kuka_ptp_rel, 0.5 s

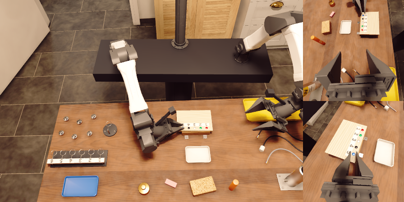R joints 20 55 74 52 41 93, 445 7 55, -26 71 -65, 95 31 -5, 15. L joints -18 29 94 61 45 81, 455 270 145, 17 -69 -71, -98 -20 -5, 75. Camera 937 -18 1008, -54 -10 -83, -6 100 -7

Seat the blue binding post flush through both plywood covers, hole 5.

R: PTP_REL {A1 -1.90, A2 -16.72, A3 10.35, A4 -7.22, A5 12.45, A6 -13.34}
R: GRIP(60.4)
L: GRIP(74.8)
